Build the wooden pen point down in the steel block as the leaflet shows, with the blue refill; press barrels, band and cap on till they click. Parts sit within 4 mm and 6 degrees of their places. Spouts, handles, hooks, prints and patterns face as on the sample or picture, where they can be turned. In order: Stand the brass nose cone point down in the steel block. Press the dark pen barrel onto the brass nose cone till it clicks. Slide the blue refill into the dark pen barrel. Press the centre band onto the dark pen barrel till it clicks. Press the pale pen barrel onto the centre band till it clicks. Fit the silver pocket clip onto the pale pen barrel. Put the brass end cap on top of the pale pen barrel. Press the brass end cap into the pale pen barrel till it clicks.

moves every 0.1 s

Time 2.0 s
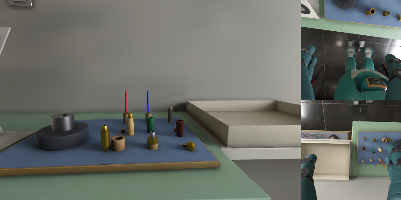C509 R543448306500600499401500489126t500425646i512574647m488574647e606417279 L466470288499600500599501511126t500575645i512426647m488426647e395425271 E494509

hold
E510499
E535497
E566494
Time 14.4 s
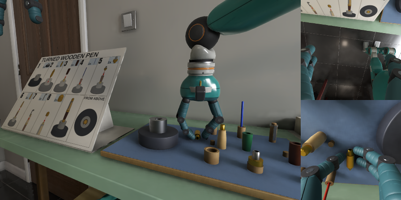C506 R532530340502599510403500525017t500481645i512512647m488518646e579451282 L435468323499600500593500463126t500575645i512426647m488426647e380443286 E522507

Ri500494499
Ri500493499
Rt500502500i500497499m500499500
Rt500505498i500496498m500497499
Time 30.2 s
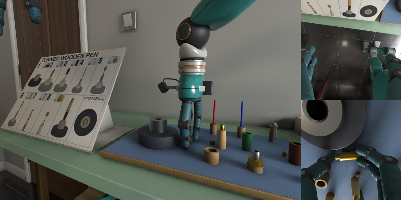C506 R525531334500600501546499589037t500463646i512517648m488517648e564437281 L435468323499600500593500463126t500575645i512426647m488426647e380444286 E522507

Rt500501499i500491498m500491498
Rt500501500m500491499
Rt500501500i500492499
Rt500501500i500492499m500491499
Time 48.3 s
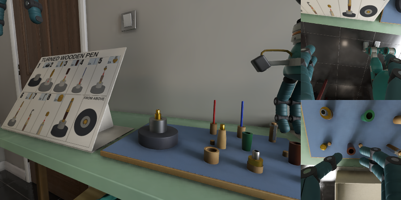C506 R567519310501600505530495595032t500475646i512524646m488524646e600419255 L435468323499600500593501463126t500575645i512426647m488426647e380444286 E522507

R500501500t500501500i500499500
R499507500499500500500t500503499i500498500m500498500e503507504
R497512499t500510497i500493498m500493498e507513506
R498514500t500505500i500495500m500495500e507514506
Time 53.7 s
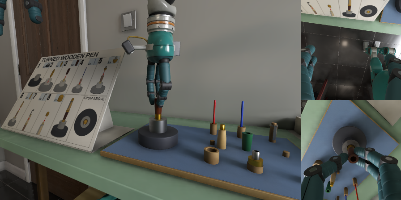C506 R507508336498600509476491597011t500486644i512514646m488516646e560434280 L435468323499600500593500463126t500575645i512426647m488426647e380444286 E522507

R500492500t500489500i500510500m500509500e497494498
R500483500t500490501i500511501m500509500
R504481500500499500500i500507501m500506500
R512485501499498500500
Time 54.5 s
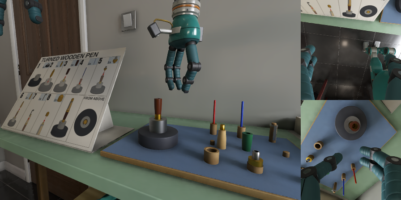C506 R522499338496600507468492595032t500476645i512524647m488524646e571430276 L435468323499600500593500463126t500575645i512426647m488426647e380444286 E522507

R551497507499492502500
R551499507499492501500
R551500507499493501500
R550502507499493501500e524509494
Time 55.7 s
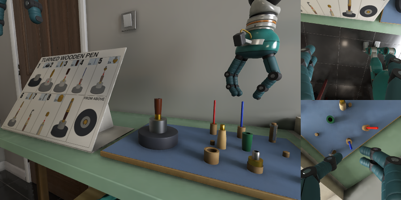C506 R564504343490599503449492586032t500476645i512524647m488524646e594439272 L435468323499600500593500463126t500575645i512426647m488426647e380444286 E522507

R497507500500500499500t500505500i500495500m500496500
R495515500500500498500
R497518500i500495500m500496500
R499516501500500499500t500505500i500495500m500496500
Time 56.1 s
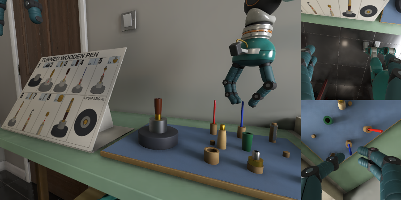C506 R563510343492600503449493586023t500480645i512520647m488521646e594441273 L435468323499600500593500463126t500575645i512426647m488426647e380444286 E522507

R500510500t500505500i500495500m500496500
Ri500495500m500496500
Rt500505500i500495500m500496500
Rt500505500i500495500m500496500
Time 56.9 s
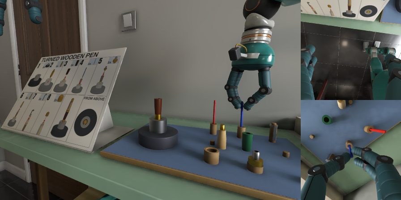C506 R563512343492600503449494586003t500491645i512509647m488512646e594442273 L435468323499600500593500463126t500575645i512426647m488426647e380444286 E522507

Rt500504500i500495500m500496500
Rt500499500i500499499m500496500
R500498500i500500499m500496500
R500489500t500499500m500495500
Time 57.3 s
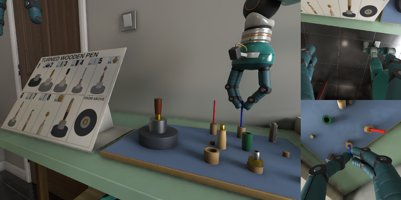C506 R563512343492600503449494586000t500491646i512508647m488508646e594442273 L435468323499600500593500463126t500575645i512426647m488426647e380444286 E522507

R500480500t500503499i500497499m500500499
R498476499t500505498i500496499m500500499
R495476499e494487498
R484477498t500503499i500496499e489486500
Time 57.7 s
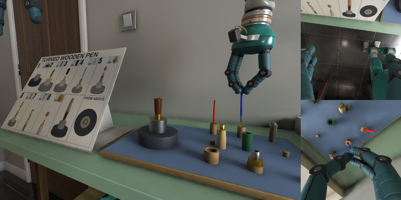C506 R562502343492600503449494586000t500493645i512507647m488507646e592438272 L435468323499600500593501463126t500575645i512426647m488426647e380444286 E522507

R472479497500499501500e487489502
R464480496e484489503
R461480496500499501500e481488503
R460481495500499501500e479489504
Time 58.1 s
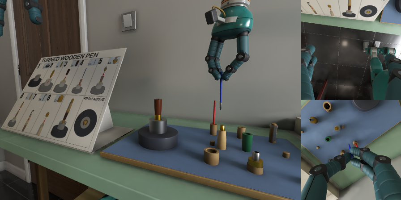C506 R545492341491600503448493585000t500493645i512507647m488507645e585433273 L435469323499600500593501463126t500575645i512426647m488426647e380444286 E522507

R460482495500499501500e478490503
R460483495500499501500
R460483496500499501500
R459484496501499501500
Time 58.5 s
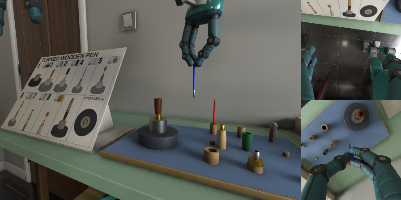C506 R527484339490599503446492584000t500493645i512507647m488507645e575429275 L435468323499600500593501463126t500575645i512426647m488426647e380444286 E522507

R458486495501499501500
R459489495500499501500e471494502
R462493496500499501500
R474501497
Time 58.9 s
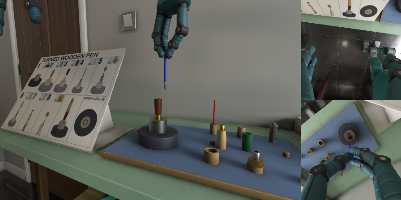C506 R510480337489599503445491583000t500493645i512507647m488507646e563427276 L435469323499600500593501463126t500575645i512426647m488426647e380444286 E522507

R486508498
R495507500500500501500
hold
hold
hold
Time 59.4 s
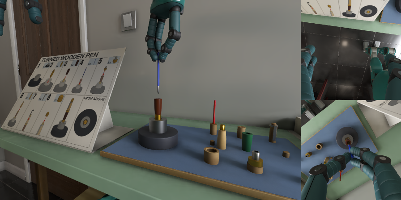C506 R508482337488599503445491583000t500493645i512507647m488507646e561428277 L435469323499600500593500463126t500575645i512426647m488426647e380444286 E522507

R500508499
R499516499
R500519500
R500519500
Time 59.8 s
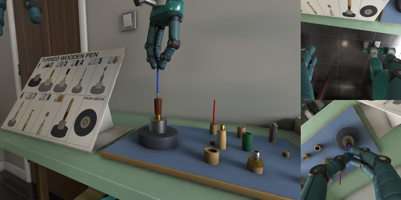C506 R508488337488599503445491583000t500493645i512507647m488507646e562430278 L435469323499600500593500463126t500575645i512426647m488426647e380444286 E522507

R500519500e502504502
R500518500
R500517500
R500519500
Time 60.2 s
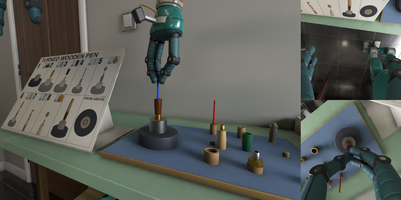C506 R508495337488599503445491583000t500493645i512507647m488507646e563432279 L435469323499600500593500463126t500575645i512426647m488426647e380444286 E522507

R500517500
R500513500
R500507500
hold
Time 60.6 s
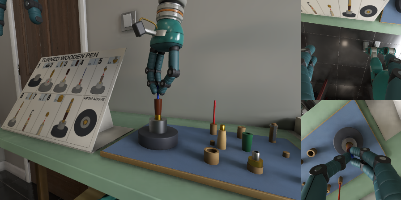C506 R508502337488599503445491583000t500493645i512507647m488507646e564435280 L435469323499600500593500463126t500575645i512426647m488426647e380444286 E522507

R500500500
hold
Ri500497499
R500500500t500498500i500502500m500504501
R500501500t500489500i500511500m500512501
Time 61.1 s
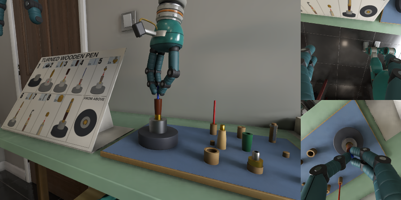C506 R508502337488599503445491583000t500493645i512507647m488507646e564435280 L435469323499600500593500463126t500575645i512426647m488426647e380444286 E522507

Rt500483500i500516499m500516501
Rt500484500i500515499m500514500
Rt500490500i500510500
R500498500m500504500
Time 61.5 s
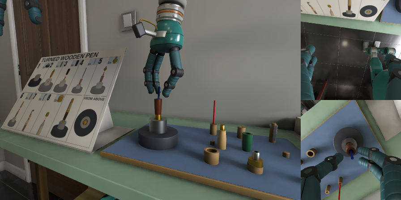C506 R508502337488599503445491583029t500476645i512522646m488522646e564435280 L435469323499600500593500463126t500575645i512426647m488426647e380444286 E522507

R500490500
R500482500
R503481497500500499500
R508484494e506486492
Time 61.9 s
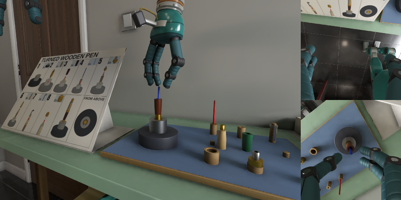C506 R508496336489599503445491583032t500475645i512524647m488524646e564433279 L435469323499600500593500463126t500575645i512426647m488426647e380444286 E522507

R517493486500500499500
R527503478500500498500
R534510474
R536514472500500498500e539492483
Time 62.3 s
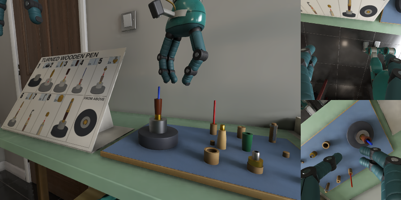C506 R517495329490599504445492583032t500475645i512524647m488524646e577427273 L435469323499600500593500463126t500575645i512426647m488426647e380444286 E522507

R537519471e537493481
R535520472500501498500
R534523472499501498500
R533525474499500498500
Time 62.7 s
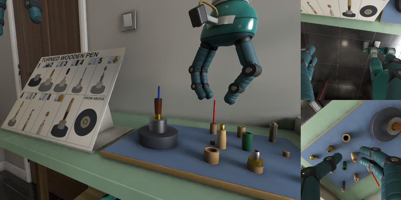C506 R535504315493600504446493584032t500475645i512524647m488524646e592426265 L435468323499600500593500463126t500575645i512426647m488426647e380444286 E522507

R531529476499500498500e524505487
R526531480500500498500
R516528487500500498500
R508522494
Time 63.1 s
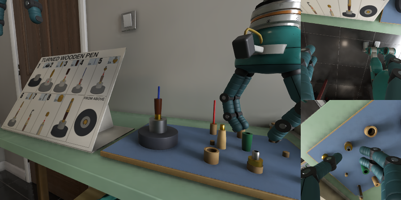C506 R545516307496600504446494584032t500475645i512524647m488524646e601429261 L435468323499600500593500463126t500575645i512426647m488426647e380444286 E522507

R502512498
hold
R500500500
hold
hold
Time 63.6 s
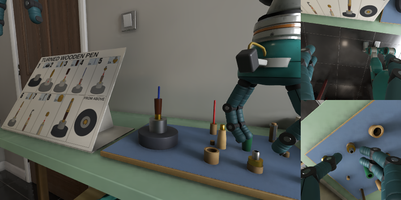C506 R546520306496600504446495584032t500475645i512524647m488524646e602430262 L435468323499600500593500463126t500575645i512426647m488426647e380444286 E522507

hold
R499509499t500502500i500498500m500499500
R499517499t500509497i500493498m500494498
R499519499t500505500i500495500m500495500e496507507
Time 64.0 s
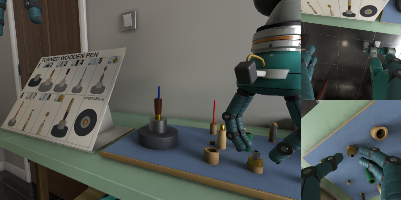C506 R546525305496600503446495584024t500479644i512521646m488521646e601432263 L435468323499600500593500463126t500575645i512426647m488426647e380444286 E522507

R499517500t500504500i500495500e496505506
R500510500t500501502i500497501m500497501
Rt500503501i500496501m500496501
R500500500t500504500i500495500m500496500
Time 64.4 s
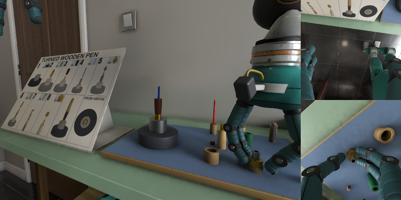C506 R546529305496600503446495584018t500482646i512517647m488517647e600434265 L435468323499600500593500463126t500575645i512426647m488426647e380444286 E522507

Rt500505500i500495500m500495500
Rt500505500i500494500m500495500
Rt500499500i500499500m500498500
Rt500510496i500492497m500493497
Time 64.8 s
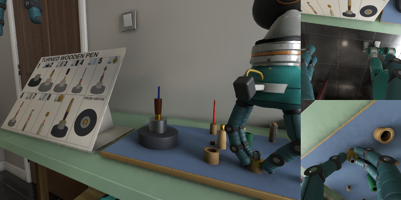C506 R546529305496600503446495584013t500484646i512513648m488515647e600434265 L435468323499600500593500463126t500575645i512426647m488426647e380444286 E522507

Rt500519490i500485493m500486493
R500499500t500526486i500480490m500481491
R499492500m500481491
R498484502m500480491
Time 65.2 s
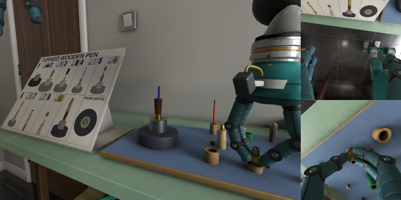C506 R545526305496600503446495584008t500487644i512511646m488514646e600433264 L435468323499600500593500463126t500575645i512426647m488426647e380444286 E522507

R491478507500499500500t500523488
R483475513500498500500i500482492
R476471519
R471469523500498500500e473491512
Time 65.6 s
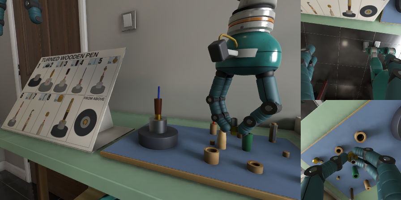C506 R537515312496600503444495583008t500487644i512511646m488514646e596430266 L435468323499600500593501463126t500575645i512426647m488426647e380444286 E522507

R469468524500497500500e469490512
R469469524
R469470524500498500500
R468470525500498500500
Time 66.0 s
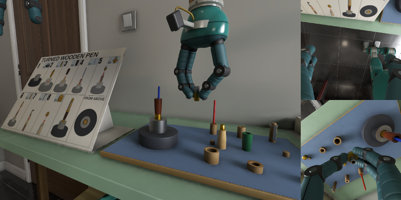C506 R524501323496600503441495580008t500487644i512511646m488514646e582427272 L435468323499600500593501463126t500575645i512426647m488426647e380444286 E522507

R467471525500498500500
R468474525500498500500e460501510
R471479523500498500500e460502508
R476485519501498500500
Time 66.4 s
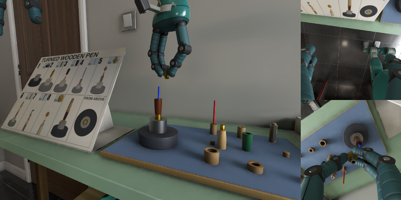C506 R510491334496600502438496578008t500487644i512511646m488514646e564428277 L435469323499600500593501463126t500575645i512426647m488426647e380444286 E522507

R484496513
R492505507
R497505503
R500502502
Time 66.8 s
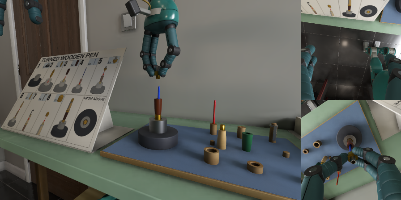C506 R507491336496600503438495578008t500487644i512511646m488514646e558431278 L435469323499600500593501463126t500575645i512426647m488426647e380444286 E522507

hold
hold
R501506499501500501500
R502512498502500501500
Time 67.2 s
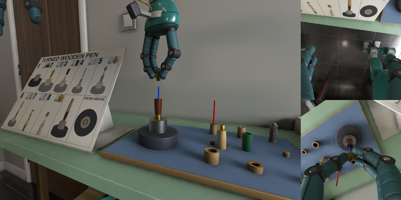C506 R507493336495600504438494578008t500487644i512511646m488514646e559431278 L435469323499600500593500463126t500575645i512426647m488426647e380444286 E522507

R502514499502500500500
R501513500
R499515500
R498517500
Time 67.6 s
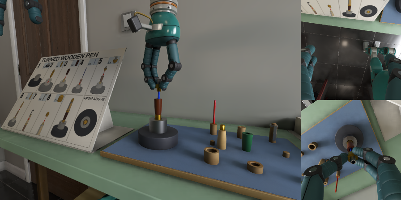C506 R507500336496600506438493578008t500487644i512511646m488514646e561433279 L435469323499600500593500463126t500575645i512426647m488426647e380444286 E522507

R499516500e499504502
R500512500
R499509500
R500511499
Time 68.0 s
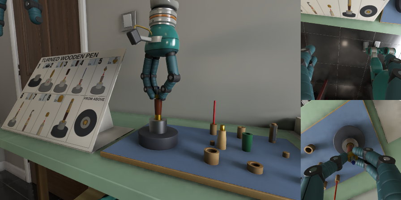C506 R507505336496600505438493578008t500487644i512511646m488514646e561435280 L435469323499600500593500463126t500575645i512426647m488426647e380444286 E522507

R500511500
R500512499m500479490
R500512499
Rm500481492
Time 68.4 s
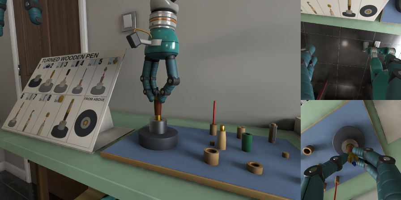C506 R507506336495600507438492578008t500488644i512511646m488514646e561436281 L435469323499600500593501463126t500575645i512426647m488426647e380444286 E522507

hold
hold
R501506500t500512495i500490496m500490496
R500502500t500499500i500499500m500499500
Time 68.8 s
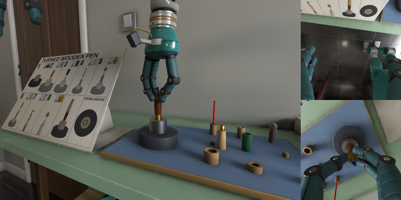C506 R507506336495600506438492578008t500487644i512511646m488514646e561436280 L435469323499600500593501463126t500575645i512426647m488426647e380444286 E522507

R499502500t500498500i500501500m500501500
Rt500498500i500502500m500502500
Rt500498500i500504500m500504500
Rt500492500i500510500m500508500
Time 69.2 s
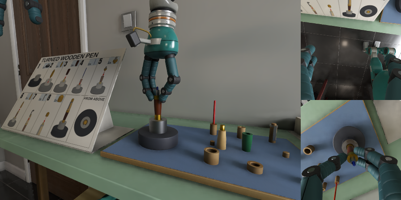C506 R506506336496600506438493578013t500484644i512513646m488516646e561436280 L435469323499600500593500463126t500575645i512426647m488426647e380444286 E522507

Rt500489501i500512501m500510501
R500498500t500492501m500506501
R500488500i500504500
R500478500i500501500
